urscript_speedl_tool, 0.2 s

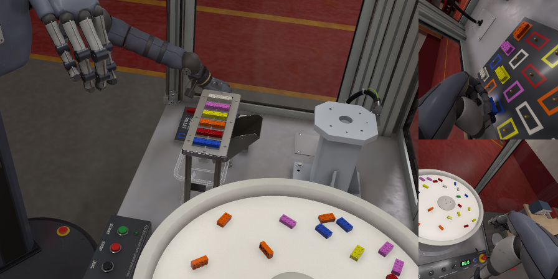R -153 339 588, 0 100 0, 68 0 -73, 96, tips 15 -12 123, 21 106 124, 4 106 125, -13 107 122, -28 104 102. L 89 974 1382, 3 97 26, -99 0 14, 0, tips 18 -40 104, 20 -53 105, 6 -44 73, -10 -40 65, -21 -39 59. Base. Camera 1721, 4 62 78, 100 -6 0

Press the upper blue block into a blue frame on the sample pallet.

speedl(in_tool([0.000, 0.000, 0.000, 0.00, 0.00, 0.00]), a=5) # right
rq_move(0) # right
set_thumb([0.000, 0.000, 0.000]) # right
set_index([0.000, 0.000, 0.000]) # right
set_middle([0.000, 0.000, 0.000]) # right
set_ring([0.000, 0.000, 0.000]) # right
set_little([0.000, 0.000, 0.000]) # right
speedl(in_tool([-0.005, 0.032, -0.001, 0.00, 0.00, 0.00]), a=5) # left
rq_move(255) # left
set_thumb([0.009, -0.051, -0.036]) # left
set_index([0.011, 0.040, -0.029]) # left
set_middle([0.000, 0.000, -0.008]) # left
set_ring([0.000, 0.000, -0.008]) # left
set_little([0.005, -0.003, -0.010]) # left
set_base([0.000, 0.000, 0.00])
